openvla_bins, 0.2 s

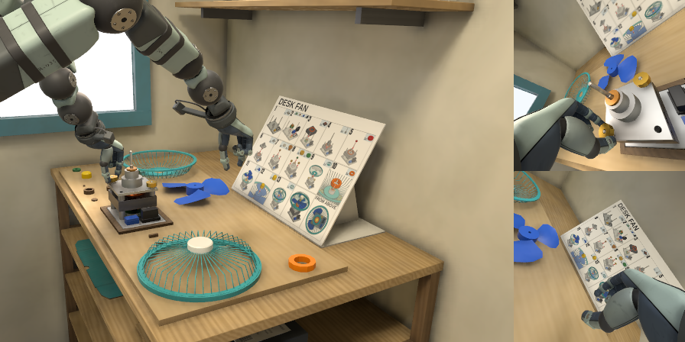R -52 -17 1077, -4 95 30, 67 -19 72, 17, tips 12 19 104, 13 60 106, 5 37 62, -9 34 55. L -344 13 1155, -5 95 29, -37 25 -89, 10, tips 14 -23 105, 13 -54 106, 5 -37 60, -8 -34 53. Base. Camera 469, 4 -95 -30

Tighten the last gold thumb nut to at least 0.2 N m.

128 128 128 128 128 128 52 128 128 128 128 128 128 128 128 128 128 128 128 128 128 128 125 199 149 0 128 128 128 128 128 128 128 128 127 128 128 127 128 128 128
